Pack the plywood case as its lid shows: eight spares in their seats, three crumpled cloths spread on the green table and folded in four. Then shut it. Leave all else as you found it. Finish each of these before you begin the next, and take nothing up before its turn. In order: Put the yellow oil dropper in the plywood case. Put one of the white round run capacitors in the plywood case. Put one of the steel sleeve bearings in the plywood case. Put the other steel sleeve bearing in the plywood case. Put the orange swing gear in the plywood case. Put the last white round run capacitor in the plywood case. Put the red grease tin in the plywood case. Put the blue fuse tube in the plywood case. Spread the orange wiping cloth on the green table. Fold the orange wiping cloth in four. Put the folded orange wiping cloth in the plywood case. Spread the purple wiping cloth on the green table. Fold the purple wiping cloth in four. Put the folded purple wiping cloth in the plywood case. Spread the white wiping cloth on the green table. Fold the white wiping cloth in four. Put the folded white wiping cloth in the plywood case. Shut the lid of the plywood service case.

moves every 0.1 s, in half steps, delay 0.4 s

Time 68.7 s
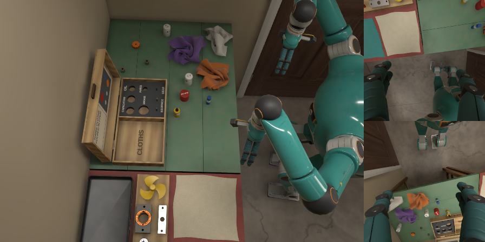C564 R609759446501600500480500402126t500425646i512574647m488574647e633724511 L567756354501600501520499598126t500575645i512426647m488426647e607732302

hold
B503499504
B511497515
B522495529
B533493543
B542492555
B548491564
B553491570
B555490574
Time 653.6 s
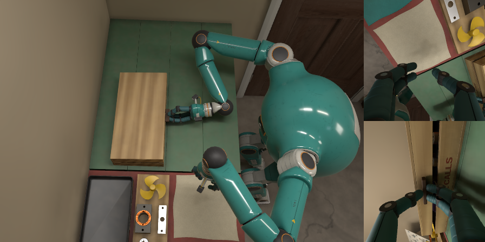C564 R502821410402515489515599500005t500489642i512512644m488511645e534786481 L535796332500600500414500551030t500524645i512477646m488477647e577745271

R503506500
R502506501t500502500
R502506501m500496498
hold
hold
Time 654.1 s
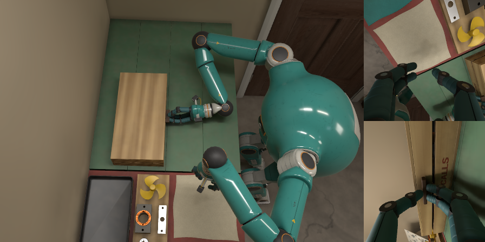C564 R502822410402515489515599500005t500489642i512511644m488511645e534787481 L535796332500600500414500551030t500524645i512477646m488477647e577745271

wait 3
Rt500502499
hold
hold
R507500500t500501499i500500499m500497498
R514498500t500499499i500501499m500499498
R523496502500500497500t500498499i500502499
R527496504499500494500t500496501i500504501m500505501
R527494507500500493500t500493503i500505502m500508503
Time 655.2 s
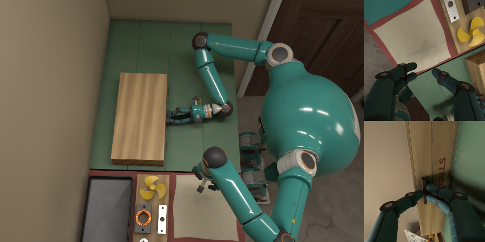C564 R502823410402515489515599500005t500489642i512512644m488511645e534788481 L535796332500600500414500551030t500524645i512477646m488477647e577745271

R524492507500500493500t500492503i500506503m500509503
R519492504499500494500t500493502i500505502m500507502
R515494503499500494500i500504501e500492497
Rt500497501
hold
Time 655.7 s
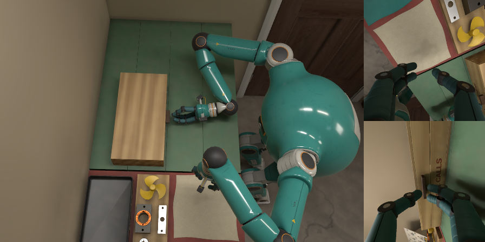C564 R508822412402519489519598500014t500484643i512516645m488515645e535788482 L535796332500600500414500551030t500524645i512477646m488477647e577745271

hold
hold
R500494500502502494500t500498500i500503500m500503500 Lt500502500i500498500m500498500
R502486501505504486500t500495500i500505500m500505500 Lt500505500i500495500m500496500
R502478501505506479500t500495500i500505500m500506500 Lt500505500i500495500m500495500
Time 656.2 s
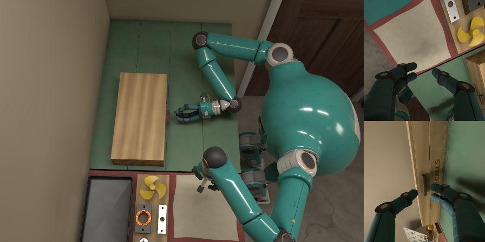C564 R511821412403522489522598499025t500478645i512520646m488520646e534787481 L535796332500600500414500551030t500524645i512477646m488477647e577745271

R502474501506506475500t500496500i500504500e498460499
R502472501507506473500t500495500i500505500m500505500e498454499 Lt500505500i500494500m500494500
R502472501508508471500m500504500e497456500 Li500496500m500496500
R502472501506508470500t500494500i500507500m500506500e501450496 Lt500507500i500493500m500493500
R503472502505506472500t500496500i500504500m500504500e504436498 Lt500504500i500496500m500496500
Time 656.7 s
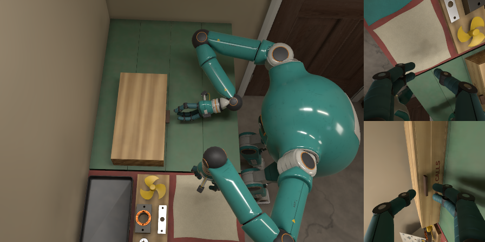C564 R511818413407535494535594502035t500473645i512525646m488526646e534781482 L535796332500600500414500551039t500529645i512473647m488473647e577745271

R507470505501506471500t500493500i500507500m500507500e509432509 Lt500508500i500492500m500492500
R507472505497504469500t500496500i500504500m500504500e516436516 Lt500504500i500496500m500496500e501502498
R508470506496504470500t500492500i500508500m500508500e517446524 Lt500508500i500492500m500491500
R509468509495504472500t500496500i500504500m500504500 Lt500503500i500496500m500496500
R510470507496504470500t500491500i500509500m500509500 Lt500509500i500491500m500491500
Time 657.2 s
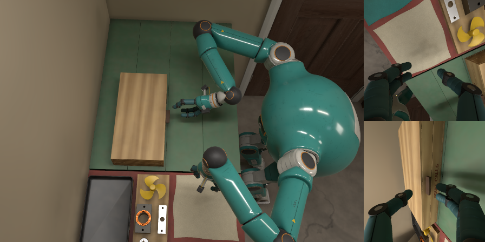C564 R513811413419558501558581503049t500466645i512533646m488532646e535766482 L535796332500600500414500551054t500536645i512465647m488465647e577745271

R510470507496504470500t500497500i500504500m500504500 Lt500504500i500496500m500497500
R511470508494506471500t500491500i500509500m500509500 Lt500509500i500491500m500491500
R513472509494506471500t500497500i500504500m500504500 Lt500503500i500496500m500496500
R514474508496506470500t500490500i500510500m500510500 Lt500509500i500491500m500491500
R515476506498506472500t500497500i500504500m500504500 Lt500503500i500497500m500497500
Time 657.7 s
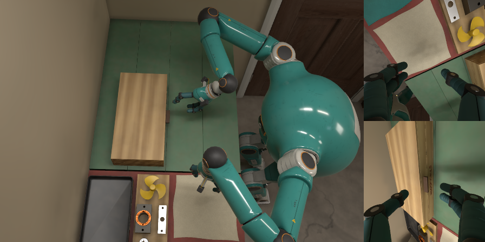C564 R516803415437578501578563498068t500457645i512542646m488542647e539756488 L535796332500600500414500551073t500546645i512456647m488456647e577745271

R517476507498506472500t500490500i500510500m500510500 Lt500509500i500492500m500492500
R518478510496508470500t500497500i500503500m500503500 Lt500503500i500497500m500497500
R519478511495508472500t500490500i500510500m500510500 Lt500508500i500491500m500491500
R519480508497506473500t500498500i500502500m500502500 Lt500502500i500498500m500498500
R515482506498506479500t500492500i500508500m500508500 Lt500507500i500493500m500493500
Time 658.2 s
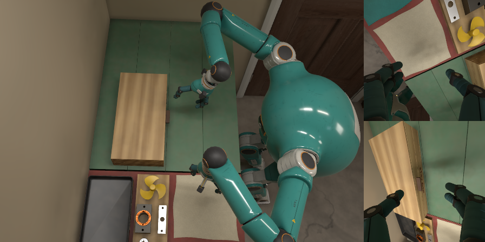C564 R521796417460592501591540491086t500448646i512551647m488551647e541753490 L535796332500600500414500551089t500554646i512447647m488448647e577745271

R511488505499504484500
R506494502500502490500
hold
hold
hold
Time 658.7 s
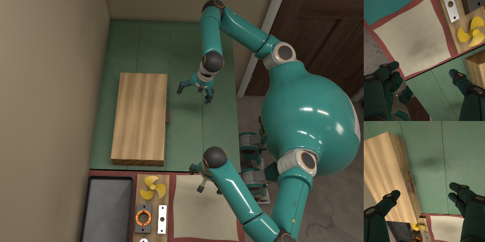C564 R526791419481598500597519485106t500438646i512561647m488561647e542752491 L535796332500600500414500551107t500563646i512439647m488439647e577745271

hold
hold
hold
hold
hold
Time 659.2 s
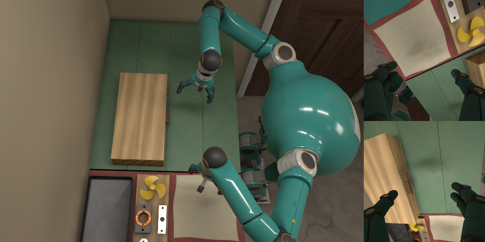C564 R526791419483599500597517485109t500436646i512562647m488562647e542752491 L535796332500600500414500551110t500564646i512437647m488437647e577745271

hold
hold
hold
hold
hold
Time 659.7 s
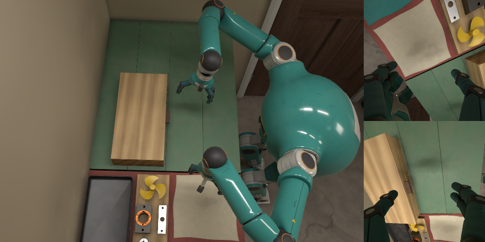C564 R526791419483599500597517485109t500436646i512562647m488562647e542752491 L535796332500600500414500551110t500564646i512437647m488437647e577745271

done
